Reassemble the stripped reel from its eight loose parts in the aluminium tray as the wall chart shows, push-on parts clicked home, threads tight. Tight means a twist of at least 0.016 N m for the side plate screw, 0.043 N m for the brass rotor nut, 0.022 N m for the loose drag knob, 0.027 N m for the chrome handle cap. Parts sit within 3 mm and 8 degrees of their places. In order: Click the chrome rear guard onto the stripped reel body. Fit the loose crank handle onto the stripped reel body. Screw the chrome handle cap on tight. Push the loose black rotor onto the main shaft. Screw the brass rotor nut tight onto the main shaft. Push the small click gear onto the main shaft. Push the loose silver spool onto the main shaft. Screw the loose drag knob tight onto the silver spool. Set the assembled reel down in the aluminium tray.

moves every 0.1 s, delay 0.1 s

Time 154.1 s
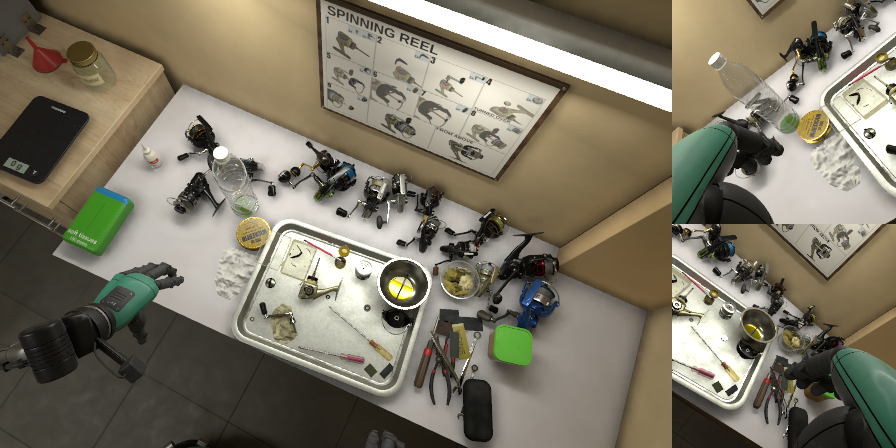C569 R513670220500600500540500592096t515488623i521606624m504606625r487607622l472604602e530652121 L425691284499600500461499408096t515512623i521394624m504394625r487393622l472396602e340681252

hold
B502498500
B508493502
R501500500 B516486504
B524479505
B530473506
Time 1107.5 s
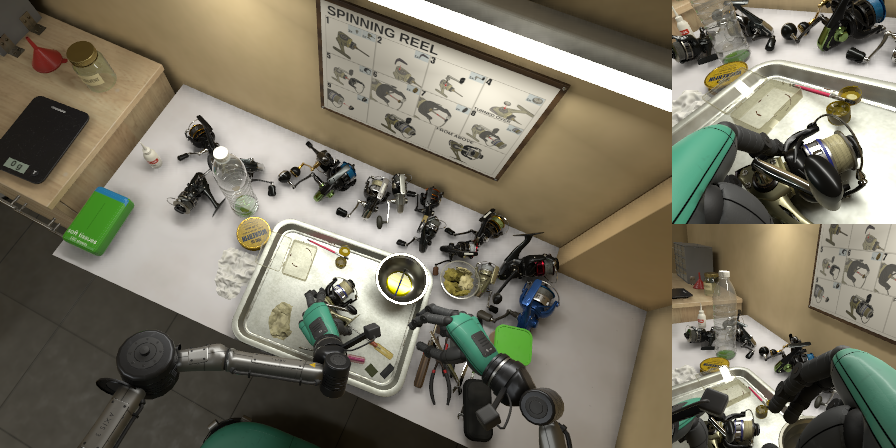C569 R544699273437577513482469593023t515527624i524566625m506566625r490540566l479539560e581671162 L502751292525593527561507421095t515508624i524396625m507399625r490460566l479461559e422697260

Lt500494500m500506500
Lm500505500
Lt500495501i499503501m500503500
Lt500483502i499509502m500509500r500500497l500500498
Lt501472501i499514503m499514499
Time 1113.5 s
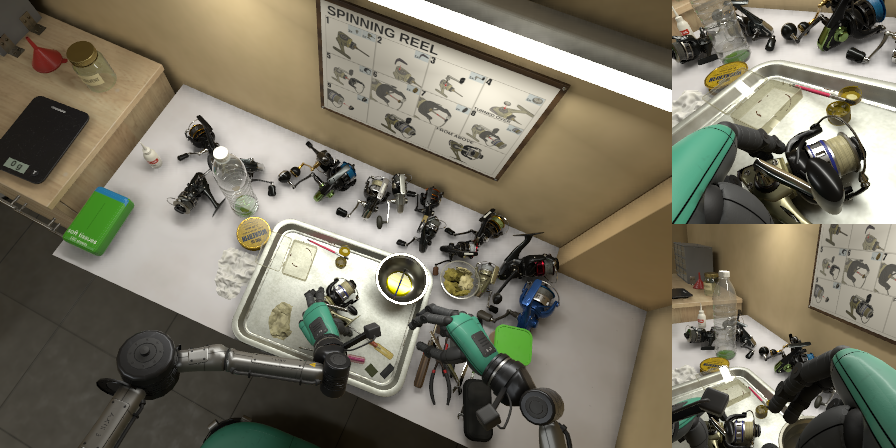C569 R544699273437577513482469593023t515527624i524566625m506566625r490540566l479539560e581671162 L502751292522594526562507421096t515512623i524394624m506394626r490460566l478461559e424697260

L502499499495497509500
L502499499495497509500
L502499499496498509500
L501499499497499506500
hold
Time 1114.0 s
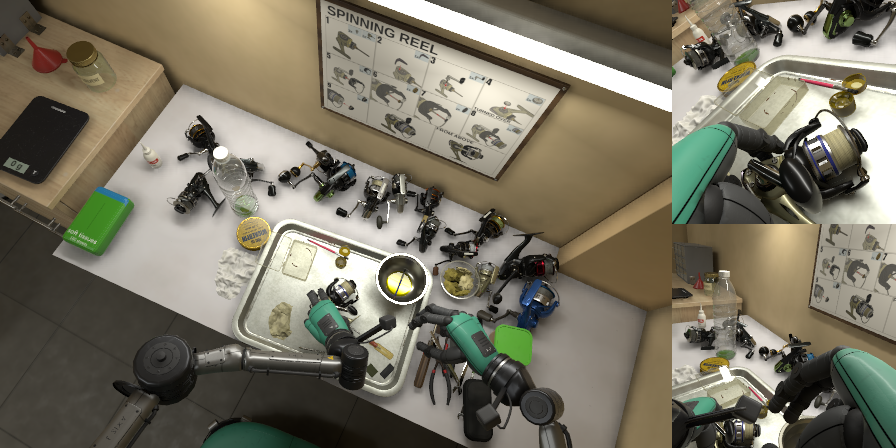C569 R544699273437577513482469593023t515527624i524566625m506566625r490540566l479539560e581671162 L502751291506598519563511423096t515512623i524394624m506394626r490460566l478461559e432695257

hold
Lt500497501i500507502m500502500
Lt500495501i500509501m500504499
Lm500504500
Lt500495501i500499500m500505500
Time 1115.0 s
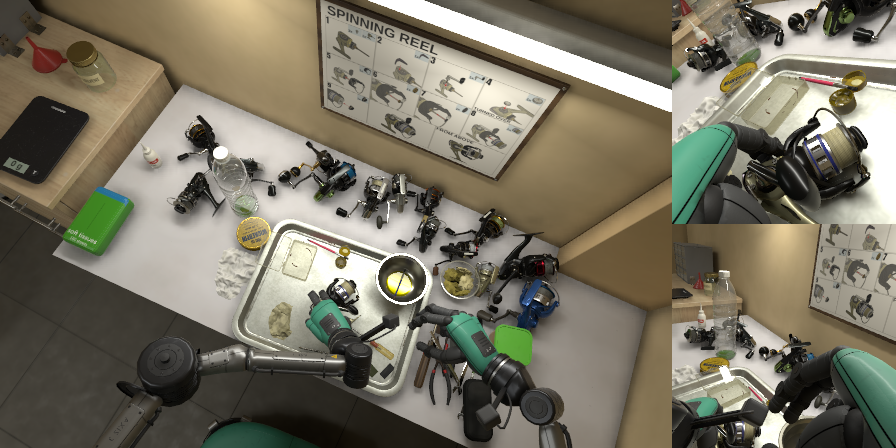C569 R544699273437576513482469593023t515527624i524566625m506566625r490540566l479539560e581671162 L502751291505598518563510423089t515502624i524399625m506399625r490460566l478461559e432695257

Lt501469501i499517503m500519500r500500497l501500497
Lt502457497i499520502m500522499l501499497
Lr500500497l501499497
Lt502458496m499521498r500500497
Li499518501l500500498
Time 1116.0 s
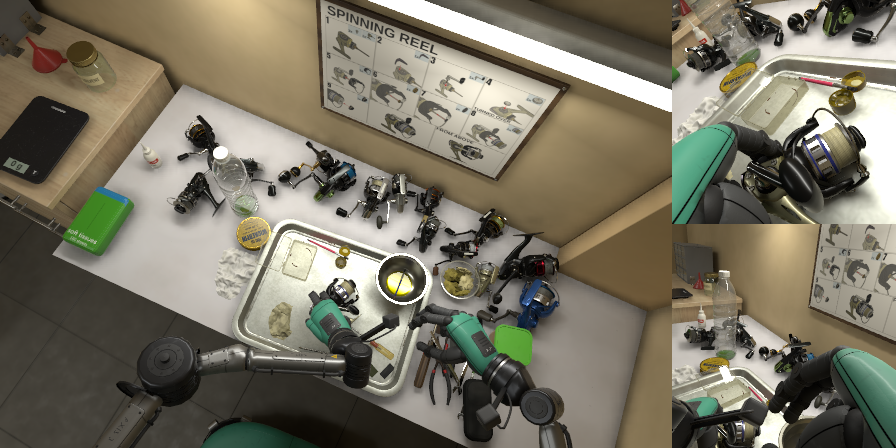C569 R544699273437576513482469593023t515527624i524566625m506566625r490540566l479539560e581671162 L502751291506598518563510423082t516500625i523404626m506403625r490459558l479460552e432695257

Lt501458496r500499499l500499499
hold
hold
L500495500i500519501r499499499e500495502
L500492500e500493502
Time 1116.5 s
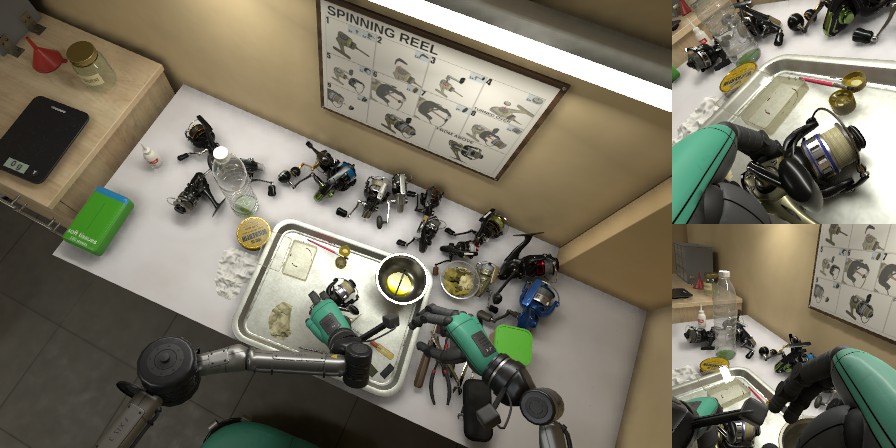C569 R544699273437576513482469593023t515527624i524566625m506566625r490540566l479539560e581671162 L502751291506598518563510423082t515501625i523404626m506403625r490458557l478458551e432695257

L500489500
L500489499
L500492499
hold
L500498500
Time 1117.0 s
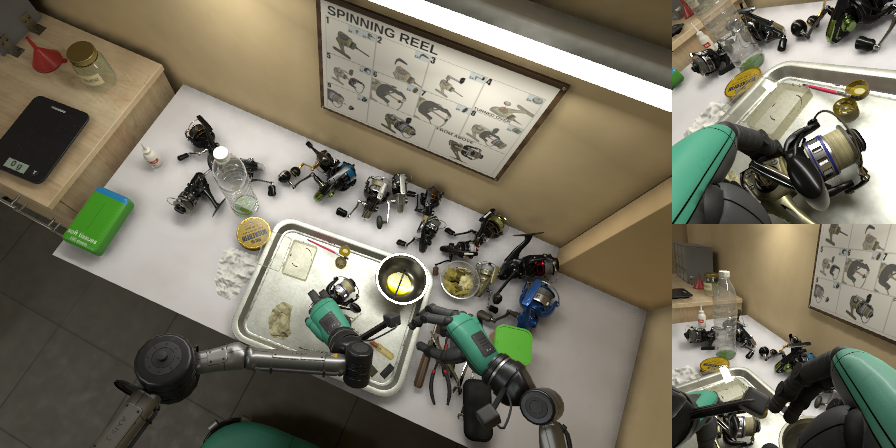C569 R544699273437576513482469593023t515527624i524566625m506566625r490540566l479539560e581670162 L502747291505598518563510423082t515500625i523404626m506403625r490458556l478458551e432693258

hold
hold
L496495500501502493500
L492492500501505486500
L489490501501507481500
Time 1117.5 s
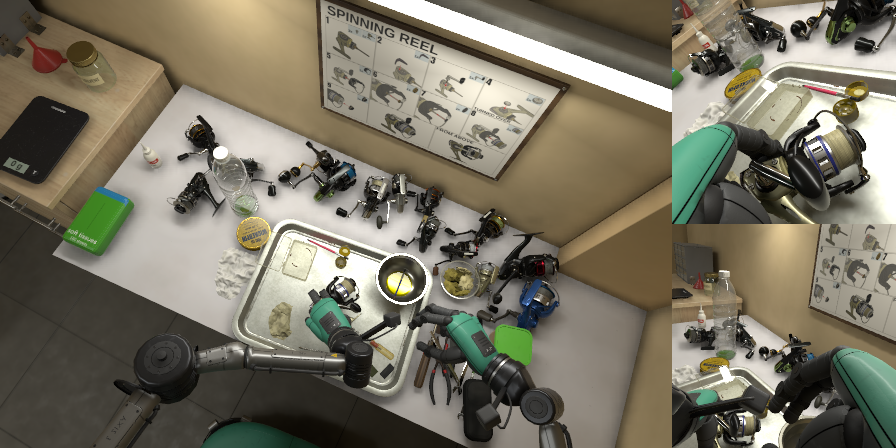C569 R544699273437576513482469593023t515527624i524566625m506566625r490540566l479539560e581670162 L502746291511598518563507422082t515500625i523404626m506403625r490458556l478458551e426693260

L489490500501507481500
L490489500501507481500
L490490500500506482500e457502504
L490490500500506482500e457501502
L490491500501507482500e458502499
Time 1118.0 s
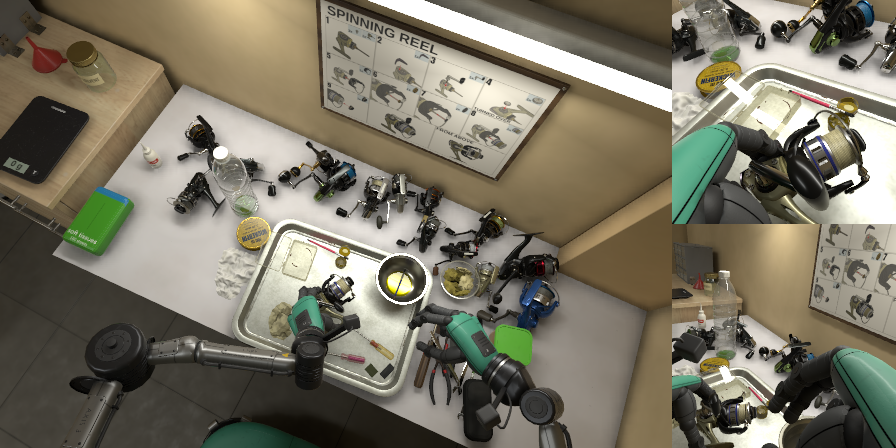C569 R544699273437576513482469593023t515527624i524566625m506566625r490540566l479539560e581670162 L498741291544589515552489416082t515500625i523404626m506403625r490458556l478458551e404695263

L490491500501507481500e458503496
L491491500500507481500
L491491501500507481500
L491491500501507482500
L490491501501506482500
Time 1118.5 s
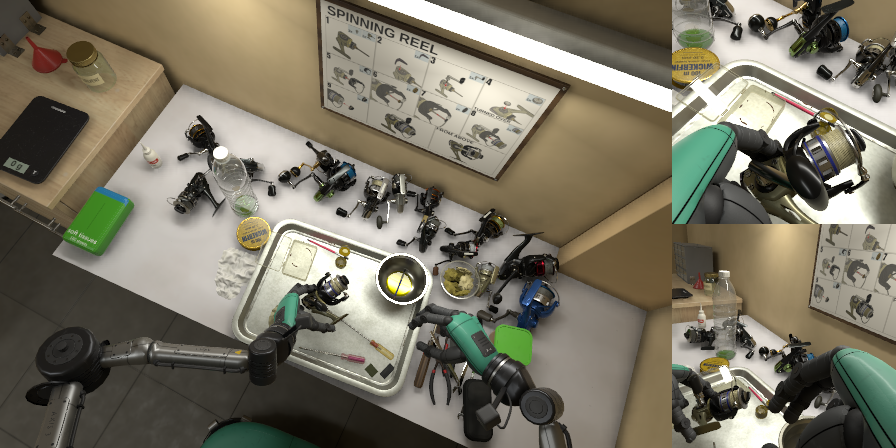C569 R544699273437576513482469593023t515527624i524566625m506566625r490540566l479539560e581671162 L495736291571570509536475410082t515500625i523404626m506403625r490458556l478458551e384697260

L491492500501506481500
L491492501501507481500
L491492500501507481500t501459496i501519501e471498486
L491492501501507482500
L492493500500507482500
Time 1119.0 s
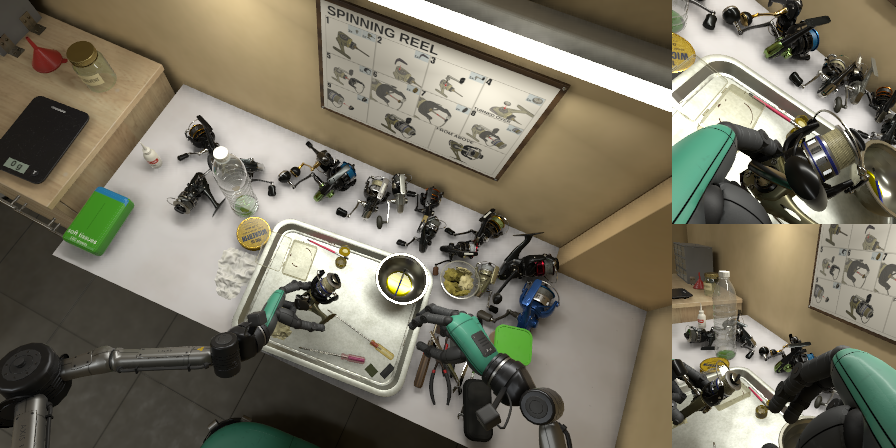C569 R544699273437576513482469593023t515527624i524566625m506566625r490540566l479539560e581671162 L492731291590544500516467407082t514500625i523404626m506403625r490458556l478458551e368697253

L492492500500507481500
L492492500501507481500e484514479
L492493500501507482500e488520477
L492493500501506482500e492523477
L493493501500506481500e496524478
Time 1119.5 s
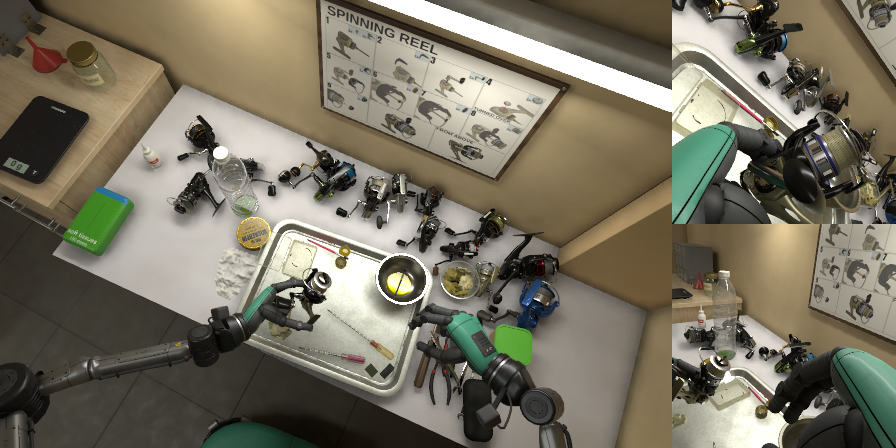C569 R544698273437576513482469593023t515527624i524566625m506566625r490540566l479539560e581670162 L488727290598514488494466406081t513500625i524404626m506403625r490458556l478458551e361704243

L494493500500507481500e500524479
L493493501500507481500
L493493500501506482500t504459497m498521499
L496495500501503488500
hold
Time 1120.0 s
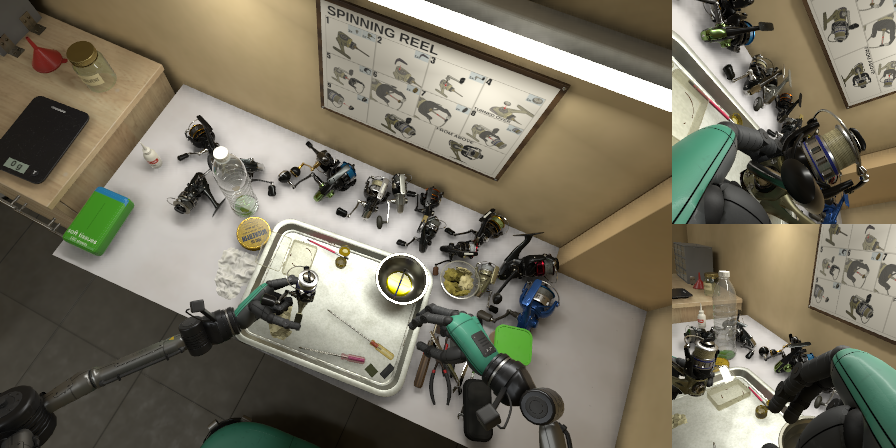C569 R544699273437577513482469593023t515527624i524566625m506566625r490540566l479539560e581670162 L485722290596483478473472408082t514500625i524404626m506403625r490458556l478458551e362713235

L500498500500500499500
hold
hold
Rt500499501i500502501
Rt500491502i499512503m500493496
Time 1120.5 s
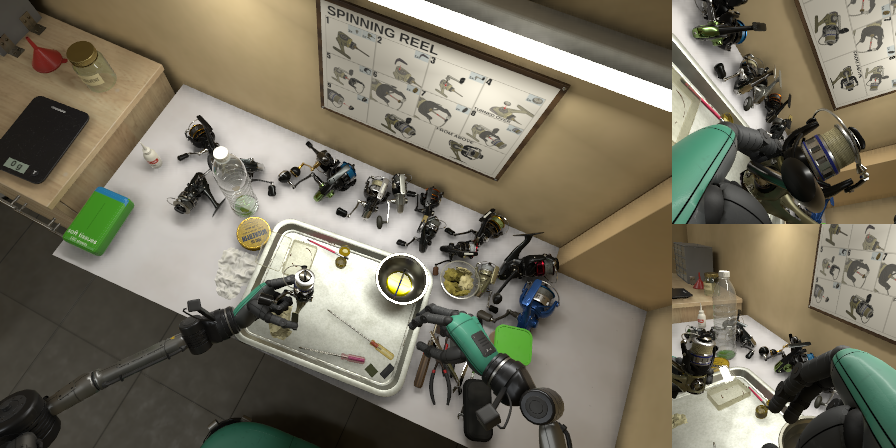C569 R544699273437577513482469593024t515527624i524566625m506566625r490540566l479539560e581670162 L485722290596481477473472408082t515500625i523404626m506403625r490458556l478458551e362713235

Rt500477502i496525502m499482478
Rt500467499i493532498m500479462
Rt501470497i494527496m500486461
Ri495515496m501495475
Rt500492498
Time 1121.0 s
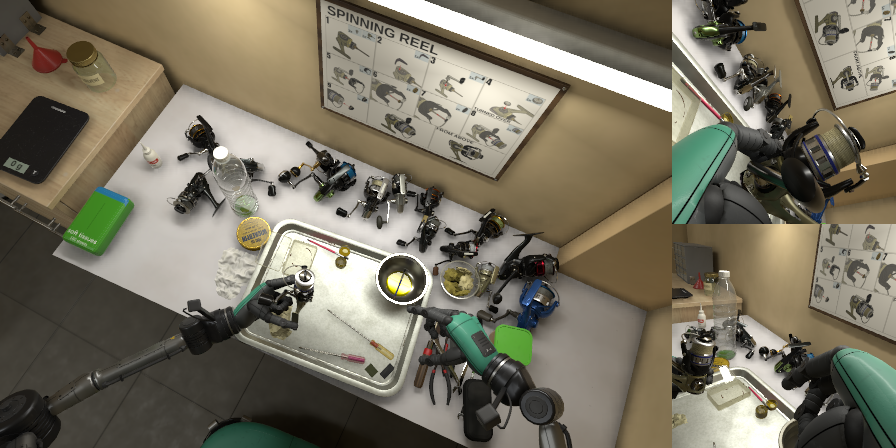C569 R544699273437576513482469593065t515492624i517603625m506543583r490540566l479539560e581670162 L485722290596481477473472408082t515500625i523404626m506403625r490458556l478458551e362713235

Rm500500495
Rm500501496
Rt500501500i500496501
R497503502497502504500t500506501i500487502
R493508505492504508500t500511501i500483501
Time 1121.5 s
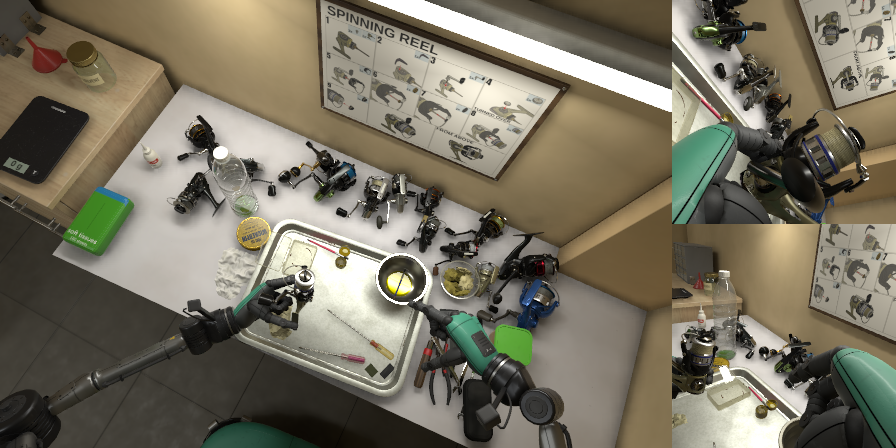C569 R544699273437576513482469593069t515489623i515603624m506544574r490540566l479539560e581671162 L485722290596481477473472408082t515500625i523404626m506403625r490458556l478458551e362713235

R490512507488506511500t500515501i500486501
R490512508487507512500t500513500i500488500
R489511508487507512500t500512500i500487500e499499511
R489511507488507512500t500513500i500489500
R489511507488507512500t500512500i500488500
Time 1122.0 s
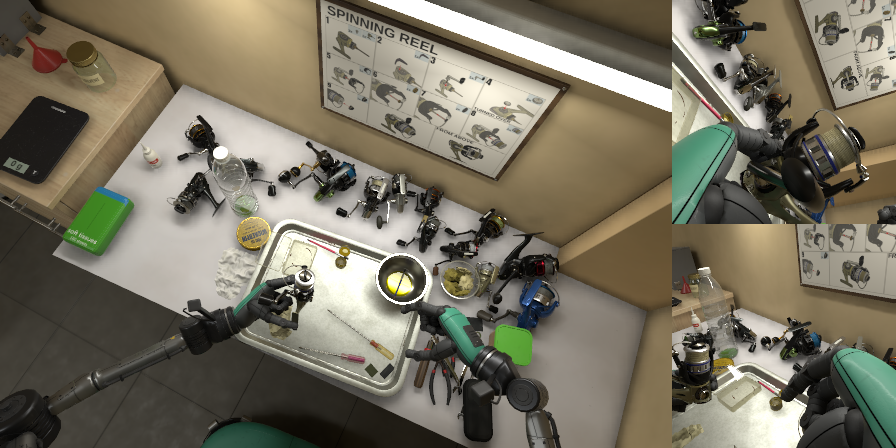C569 R539704277424564506497487599038t515508624i515579625m506544574r490540566l479539560e580671167 L485722290596481477473472408082t515500625i523404626m506403625r490458556l478458551e362713235

R490512507488507512500t500511500i500490500 L500499500
R489512507487506512500t500509500i500495500
R489513507487506512500t500509500i500496500
R489513507488507512500t500503499i500493498r500500499
R489512507488507511500t500499500i500499500r500499500e497510508
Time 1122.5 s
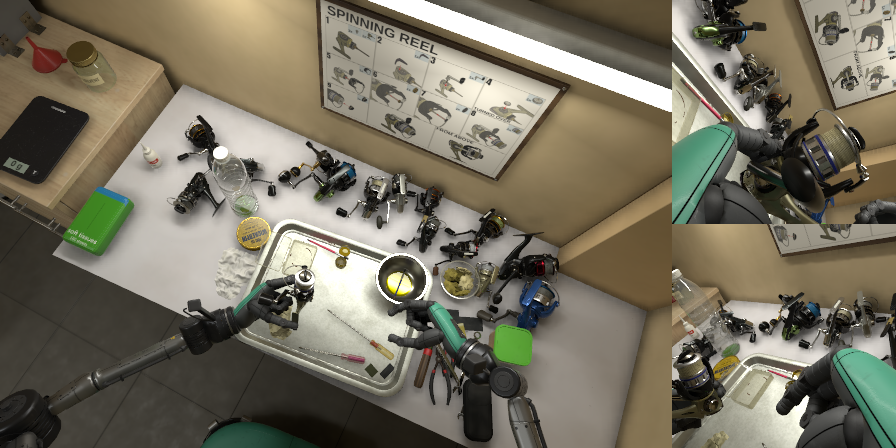C569 R533710280412547503508509599017t515524625i516568626m506544574r490540566l479539560e579674172 L485722290596481477473472408082t515500625i523404626m506403625r490458556l478458551e362713235

R488511507488507511500t499500500i499500500r500499500e497512507
R488512507487507512500t501513497i501490497m500500498r500500499l500500499e496512508
R489512507487507512500t500503500i499500500m501500500r500501500l501500500e496511508
R489511507488506512500t501507499i501494499m500499500r500501500l500500499e496511508
R488513506488506512500t499496502i499506502m500500501r500500501l500500501e496513507
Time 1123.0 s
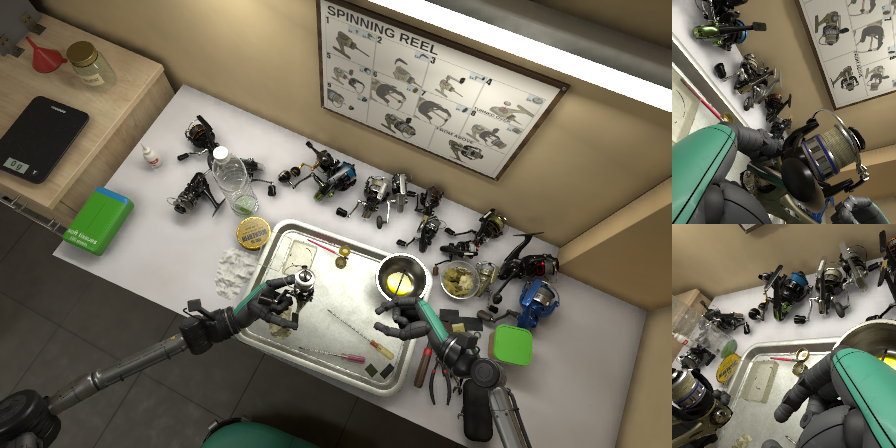C569 R527715284405529506516533593008t515530623i516562624m507544573r490540566l479539559e577680177 L485722290596481477473472408082t515500625i523404626m506403625r490458556l478458551e362713235

R489512506488507512500e496513506
R489512506488507512500i499505501e496511506
R488511506488507512500e495511507
R487512506487507512500e495512507
R488512506487507512500e495511506
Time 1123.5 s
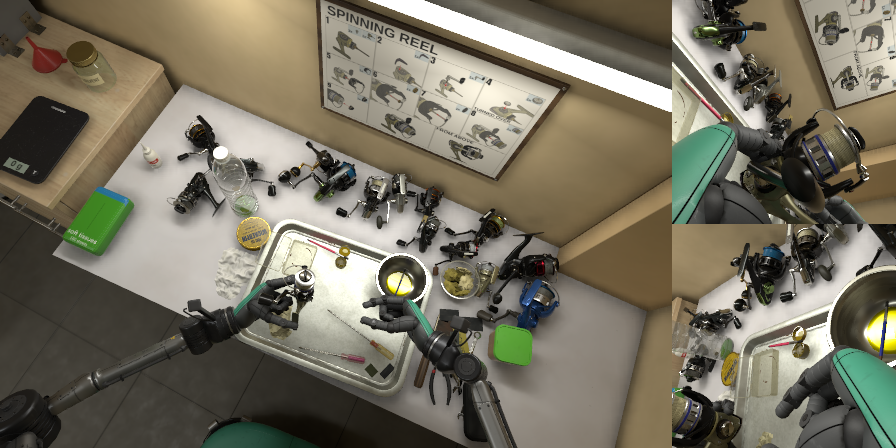C569 R521721288401510513516555582013t515527625i515566626m506544574r490540566l479539560e575686180 L485722290596481477473472408082t515500625i523404626m506403625r490458556l478458551e362713235

R487512506487507512500e495511506
R484509506488506512500e494511506
R480507506491504508500e494509507
R476503506496502504500
R472500507
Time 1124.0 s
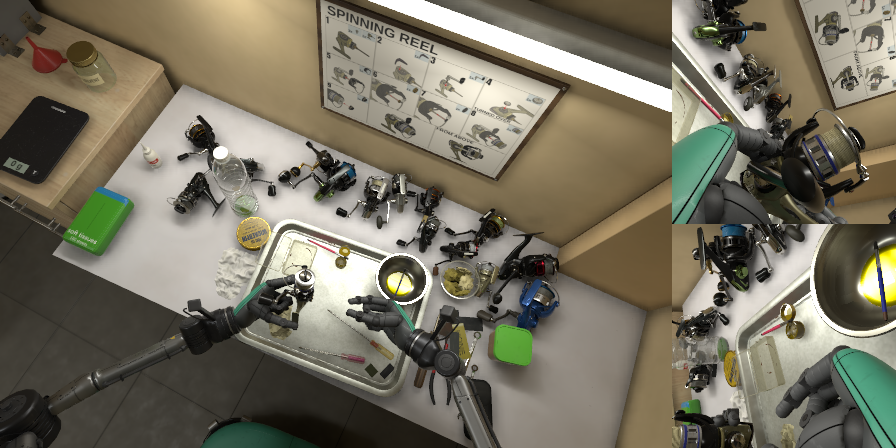C569 R514725292402495522512572568013t515527625i515566626m506544574r490540566l479539560e572691184 L485722290596481477473472408082t515500625i523404626m506403625r490458556l478458551e362713235

R469499506 Lt502459496i501519502
R476498505
hold
hold
hold
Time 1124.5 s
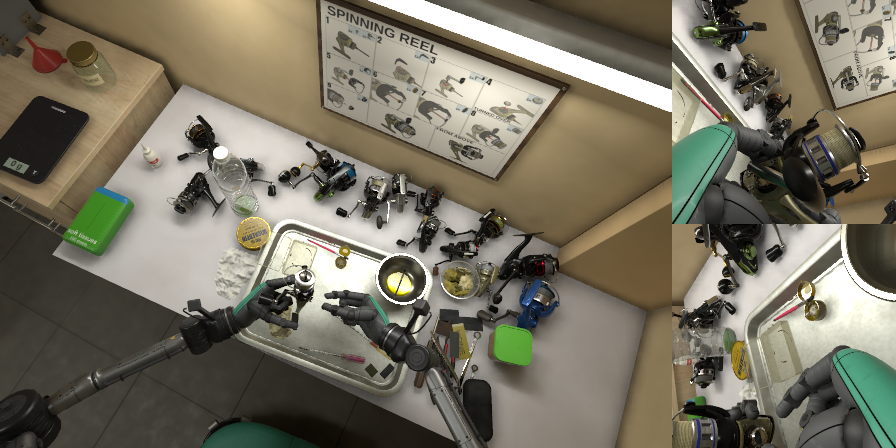C569 R503725294403495522511572568013t515527625i515566626m506544574r490540566l479539560e570691188 L485722290596481477473472408081t515500625i523404626m506403625r490458556l478458551e362713235

hold
R495500500500501500500
R490500501499502500500
R486500501499502500500
R487500502499502500500
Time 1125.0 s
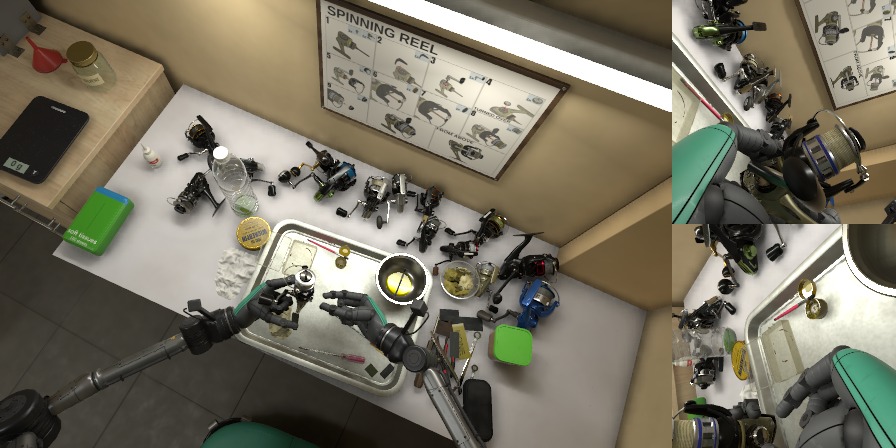C569 R501725295403495524512573567013t515527625i515566626m506544574r490540566l479539560e570690189 L485722290596481477473472408081t515500625i523404626m506403625r490458556l478458551e362713235

R490500501
R493500501
R495499501
R495499501
hold
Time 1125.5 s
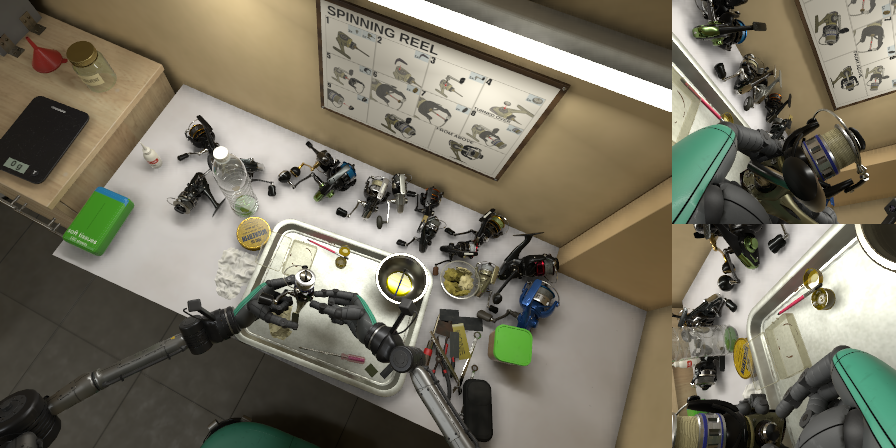C569 R497725296403495525513573567013t515527625i515566626m506544574r490540566l479539560e569690191 L485722290596481477473472408081t515500625i523404626m506403625r490458556l478458551e362713235

hold
hold
Rt500505500i500497500
Rt500507500i500495500
Rt500507500i500495500
Rt500506500i500494500
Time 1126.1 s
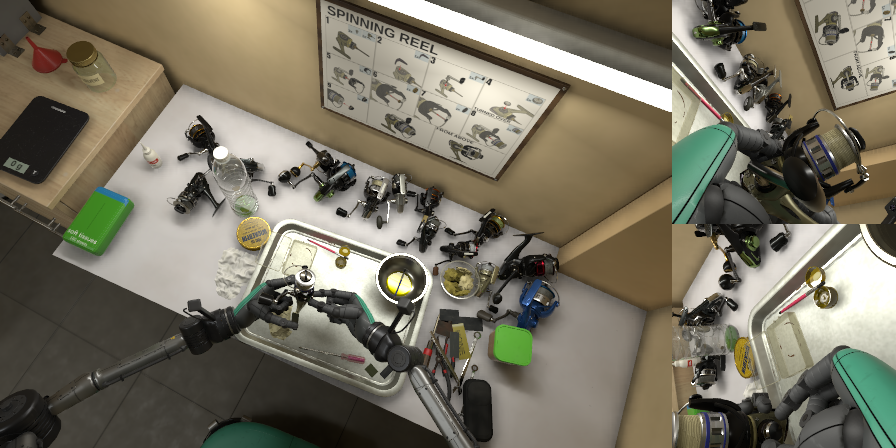C569 R496725296403495525513573567006t515532625i515562626m506544574r490540566l479539560e569690191 L485722290596481477473472408081t515500625i523403626m506403625r490458556l478458551e362713235

Rt500501499i501494500
Rt500503499i500497500
Rt501509498i501494498m500500499r500500499l500500499
Rt501511497i501493497m500500497r500500497l501500497
Rt501511497i501493497
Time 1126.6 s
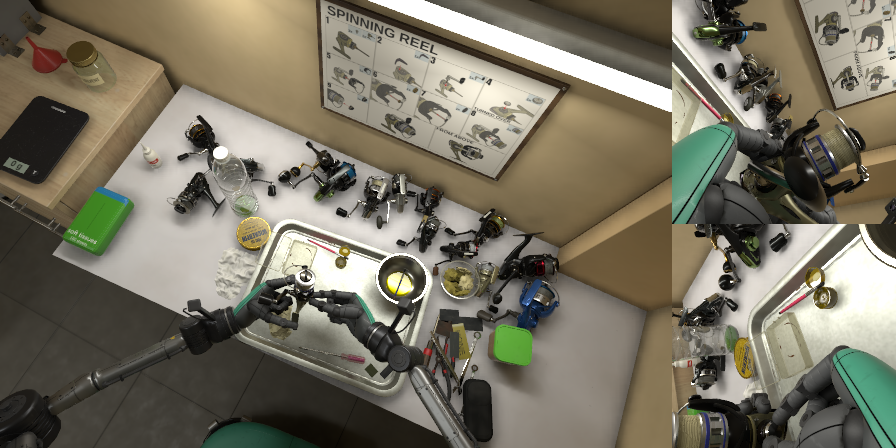C569 R496725296403495525513573567000t515536624i516557625m506544573r490540565l479539559e569690191 L485722290596481478473472408081t515500625i524403626m506403625r490458556l478458551e362713235

Rm500500497r500500497l501500497
Ri501496499m500500497r500501497
Rt501505498i501494498m500500497l500501498
Rt501506498i501493498m500500497r500501498l500501498
Rt501508498m500500497r500501497
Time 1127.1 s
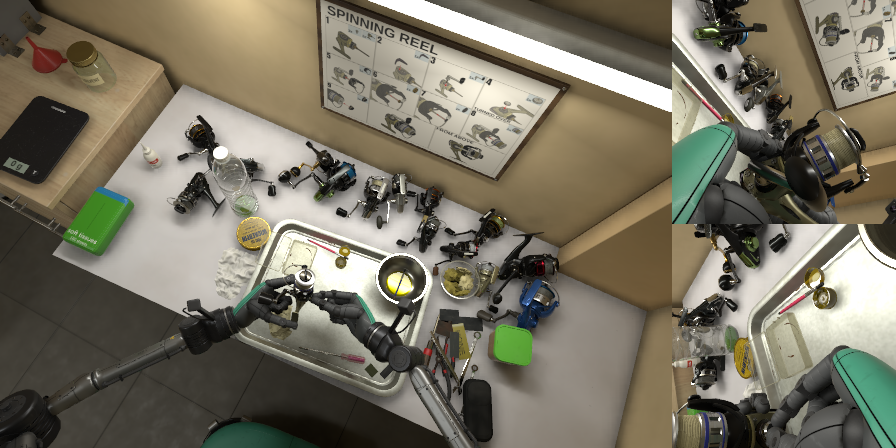C569 R496725296403495525513573567000t515541623i516555624m506544568r490541561l479540555e569690191 L485722290596481478473472408081t515500625i524403626m506403625r490458556l478458551e362713235

Rt501509497i501491497m500500497l500501498
Rt501510496m500500497r500501497l500501498
Rt501510496i502489496m500500497l500501498
Rm500501498r499501498l500501498
Rt501508497i501492496m500500499r499500499l500500499
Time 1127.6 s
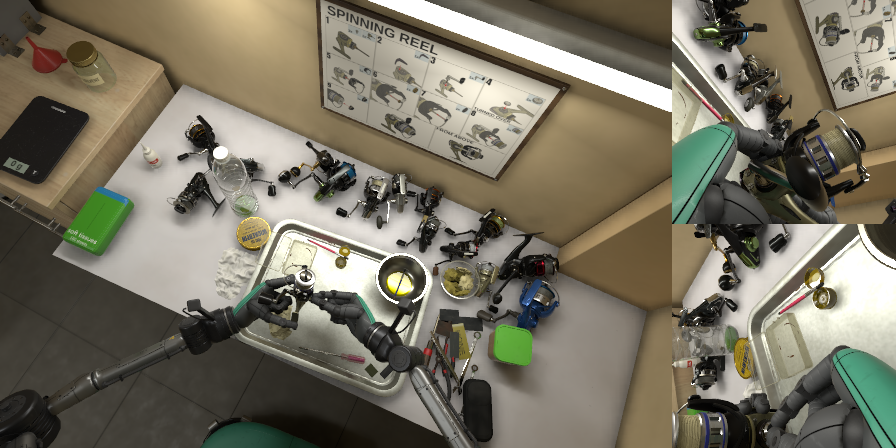C569 R496725296403495525513573567000t515541623i516555625m507544564r490542557l478541552e569690191 L485722290596481478473472408081t515500625i524403626m506403625r490458556l478458551e362713235

R499500499499500501500t500500499i500500498m500499503r500499502l501499502
Rt500490501i499508500m500497506r500499504l500499503
R500500499499500500500t500486501i499511501m500499506r500499508l501498507
R500499500499500500500t500485502i499511502r500499506
Rm500500502r500499505
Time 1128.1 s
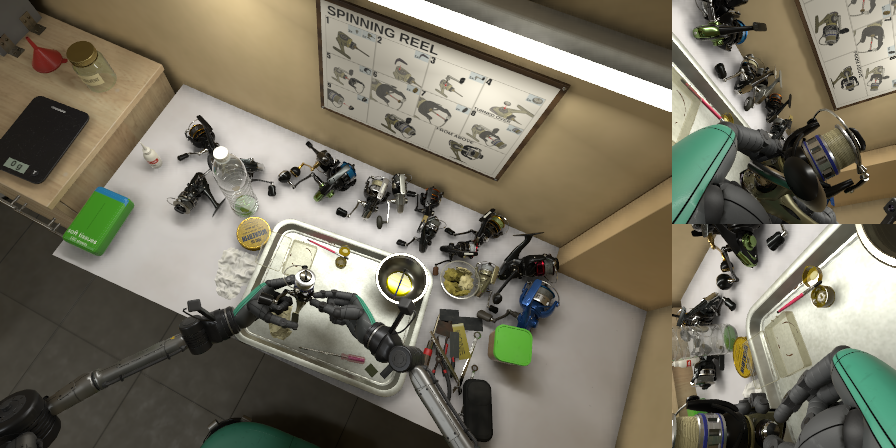C569 R496725296403495525513574566010t515529624i516565625m507543570r490541564l479539558e569689191 L485722290596481477473472408081t515500625i524403626m506403625r490458556l478458551e362713235

R501500499498500500500t500497500m500500502r500500502
Rt500501500m500500502r500500501l500500501
R500499500499500500500m500500502
Rm500500502
R497498501m499501502
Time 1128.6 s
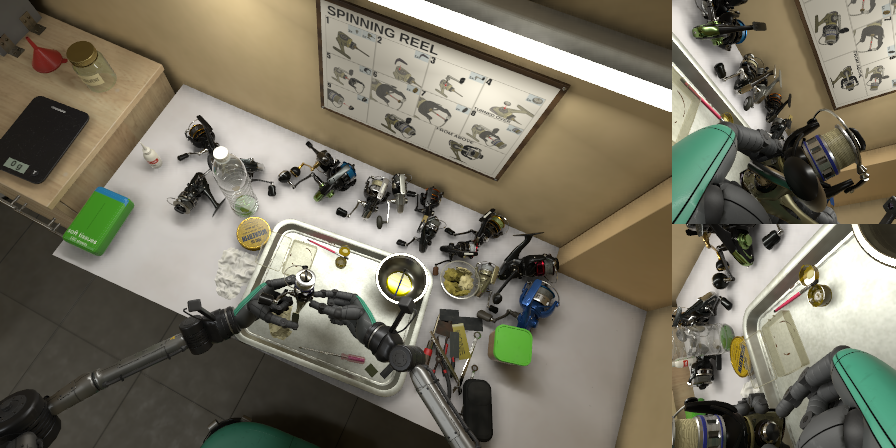C569 R496726296403495525513576564013t515527624i515567625m507543573r490540566l479539560e569689191 L485722290596481477473472408081t515500625i524403626m506403625r490458556l478458551e362713235

R497499500
R497499500
hold
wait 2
R499499500
R498499500t500503500i500498500
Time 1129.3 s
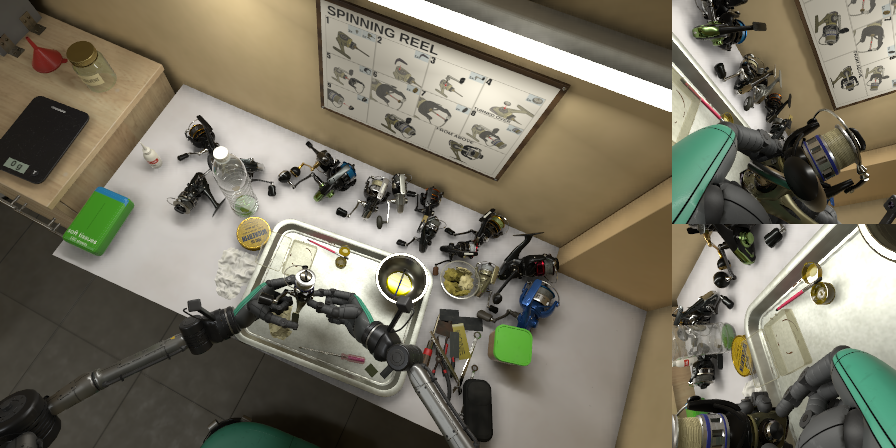C569 R495725296403495525513576564013t515527624i516567625m506543574r490540566l479539560e569689191 L485722290596481477473472408081t515500625i524403626m506403625r490458556l478458551e362713235

Rt500505500i500496500
Ri500496500
Rt500504500i500495500
Rt500504500i500495500
Rt500499500i500495500
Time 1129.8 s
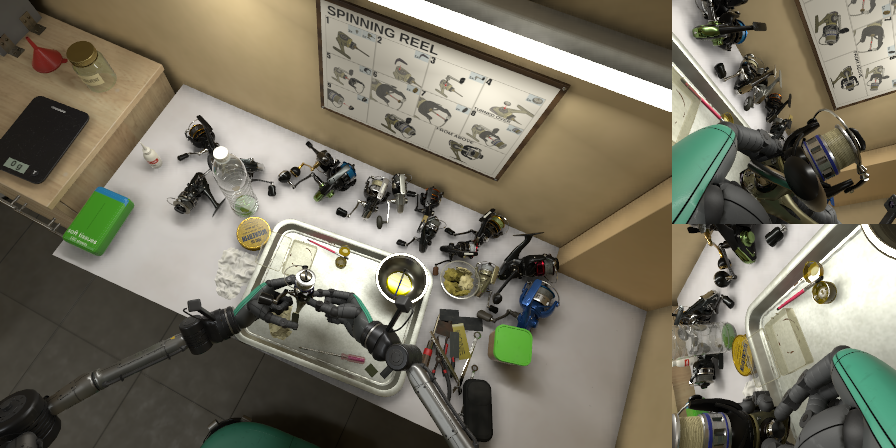C569 R495725296403495525513576564006t515532625i516562626m506544574r490540566l479539560e569689192 L485722290596481477473472408081t515500625i524403626m506403625r490458556l478458551e362713235

Rt500502499i500498499
Rt501506498i501494498m500500499r500500499l500500499
Rt501512497i501491497m500500497r500500497l501500497
Rt501512497i502490497
Rm500500497r500500497l501500497
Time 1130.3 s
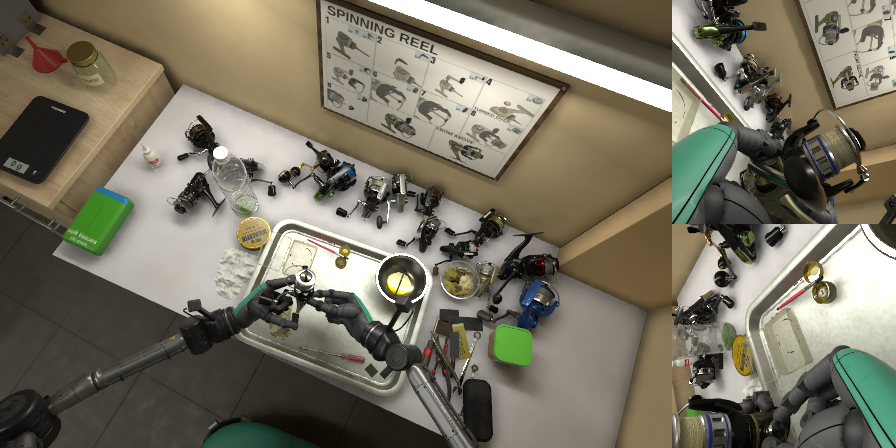C569 R495725296403495525513576564004t515533624i516560625m506544572r490540564l479539557e569689192 L485722290596481477473472408081t515500625i524403626m506403625r490458556l478458551e362713235

Ri502489497m500500497r500500497l501500497
Rm500500497
Rm500500497r500500497l500500498
Rm500500497r500500497l500500498
hold
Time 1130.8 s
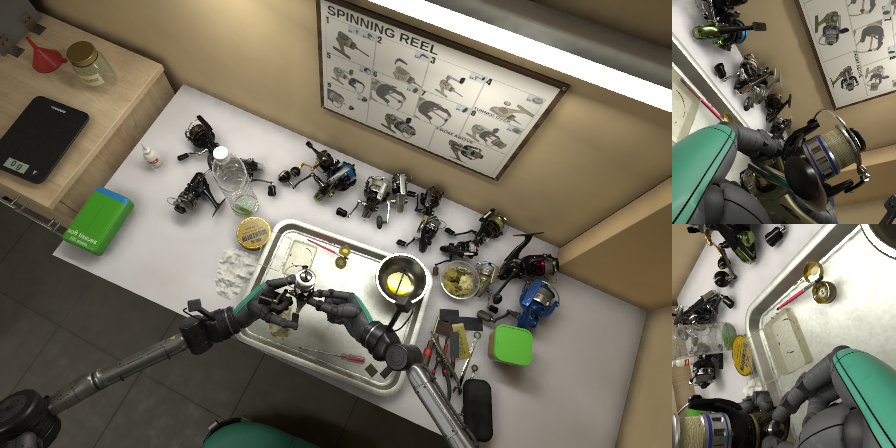C569 R495725296403495525513576564004t515533624i516560626m506544568r490540560l479539554e569688192 L485722290596481477473472408081t515500625i524403626m506403625r490458556l478458551e362713235

Rm500500497r500501498l500501498
hold
Rm500500497r500501498
hold
Ri501490496m500501498r499501499l500501499
hold
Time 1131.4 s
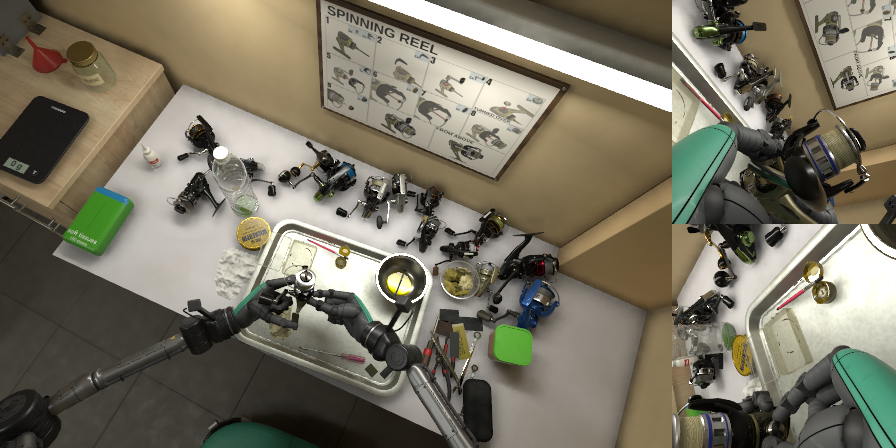C569 R495725296403495525513576564004t515533624i516560626m506544563r490541557l479540552e569688192 L485722290596481477473472408081t515500625i524403626m506403625r490458556l478458551e362713235

R500500500498500501500t501514496i501488496r500502499
R500500500493500502500i501487496l500501500e500491505
R500500500489499503500
R500499500488499502500i502487495
R499500499488499502500t502512496i502489496
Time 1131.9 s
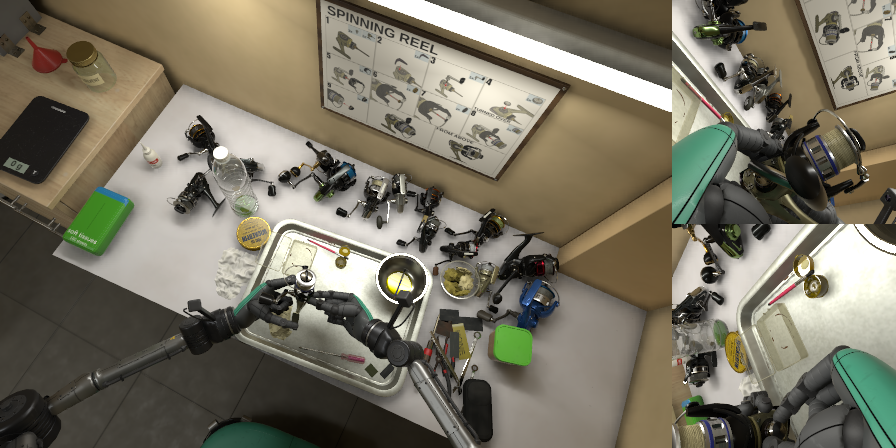C569 R495725296403494525509583554004t514533624i516560625m506545563r490543556l478542551e568685194 L485722290596481477473472408082t515500625i524403626m505403625r490458556l478458551e362713235

R499500499488499502500t502508498i501493498
R500500499488499503500
R500499500488500503500
R500500500487500503500
R499499500487499503500t503507498i500495498
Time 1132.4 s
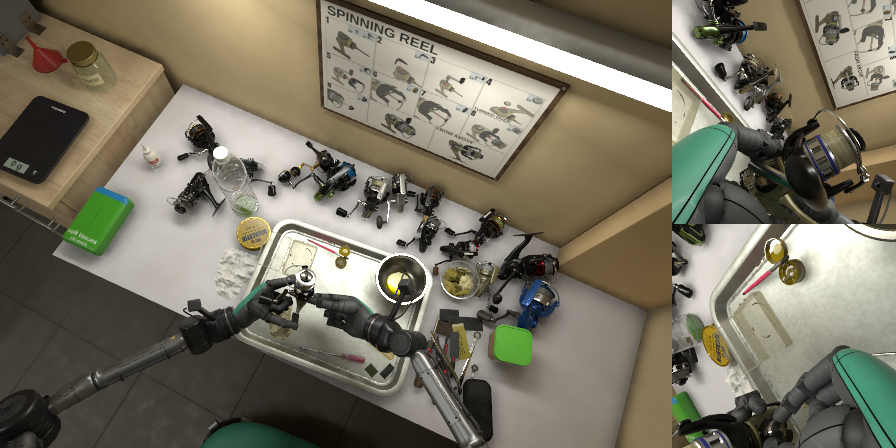C569 R495725296403494525504593536004t513533624i516560625m506545563r490543556l478542551e567682197 L485722290596481478473472408081t515500625i524403626m505403625r490458556l478458551e362713235

R500499500488499503500t504507498m500500501r499500501
R500499499488499503500m500499502l501499501 Lt502461497
R500500500491500502500t506508498i501493498
R500499500495500501500t506510498i501492498m501500500
Rt506511497i502491497m500501499r500500499l500501499
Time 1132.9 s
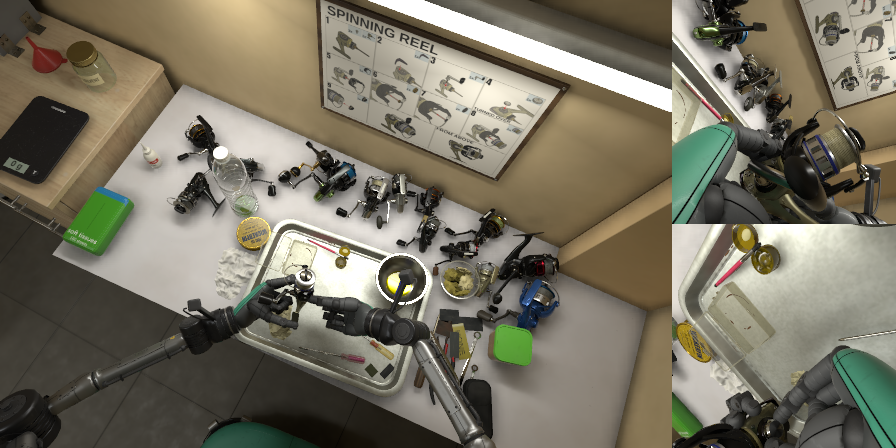C569 R494725296403494525499598519004t513533624i516560625m506544564r490543557l479541552e565680200 L485722290596481478473472408081t515500625i524403626m505403625r490458556l478458551e362713235

Rt506512496i502490497
Rt506513496i502488496
Rt505514496
Rt503508498i501493498
R501499501t500501500i500499500
R502499500t500499500i500501500
Rt501498500i500502500
R502499499t501498500i500502500
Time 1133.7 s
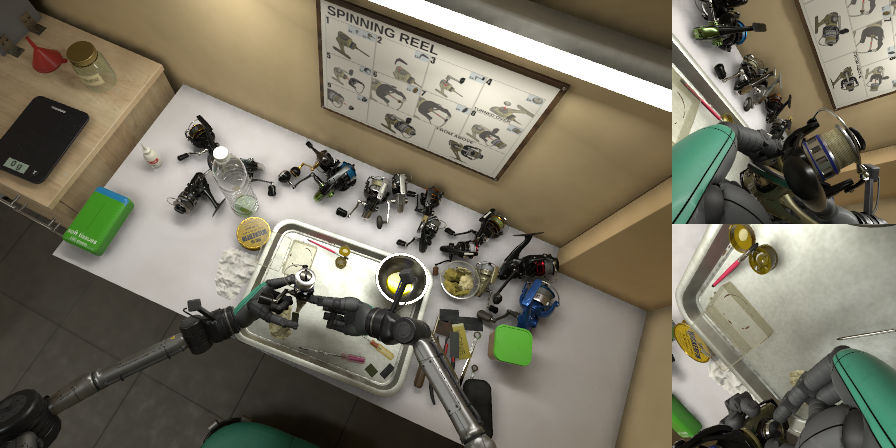C569 R495725296403495525499598519006t512532624i516561625m506545563r490543556l478542551e566680200 L485722290596481478473472408081t515500625i524403626m505403625r490458556l478458551e362713235

R502499499
R504500499t502498500
R509500497502500499500e503498496
R514500496504500499500e506498492
R516500496504500499500m500500503r500498503l500499501
